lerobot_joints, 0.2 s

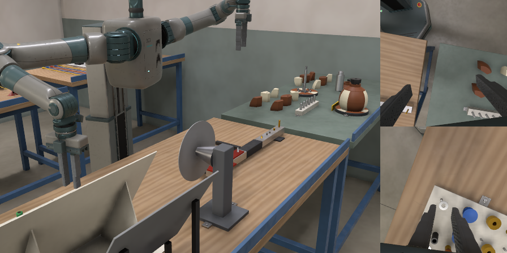R joints 88 133 -110 122 -101 72 -95, 110 -658 58, -1 0 -100, 100 -7 -1, 31. L joints 111 68 -82 120 -68 109 -123, 447 376 370, 0 0 -100, 0 100 0, 128. Torso joints 769. Base. Camera 830 -1605 648, -30 89 -33, 95 31 -1
{"right_j1.pos": 88.4, "right_j2.pos": 132.6, "right_j3.pos": -110.3, "right_j4.pos": 121.8, "right_j5.pos": -100.9, "right_j6.pos": 71.6, "right_j7.pos": -95.2, "right_grip.pos": 24, "left_j1.pos": 111.1, "left_j2.pos": 67.5, "left_j3.pos": -82.1, "left_j4.pos": 120.3, "left_j5.pos": -68.3, "left_j6.pos": 109.1, "left_j7.pos": -123.0, "left_grip.pos": 100, "t1.pos": 769.2, "forward.pos": 0.0, "left.pos": 0.0, "turn_left.pos": 0.0}

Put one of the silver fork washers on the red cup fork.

{"right_j1.pos": 90.1, "right_j2.pos": 131.8, "right_j3.pos": -114.4, "right_j4.pos": 120.5, "right_j5.pos": -103.2, "right_j6.pos": 69.5, "right_j7.pos": -94.9, "right_grip.pos": 24, "left_j1.pos": 111.3, "left_j2.pos": 67.5, "left_j3.pos": -82.0, "left_j4.pos": 120.1, "left_j5.pos": -68.1, "left_j6.pos": 109.2, "left_j7.pos": -123.0, "left_grip.pos": 100, "t1.pos": 767.2, "forward.pos": 0.0, "left.pos": -0.2, "turn_left.pos": 0.0}
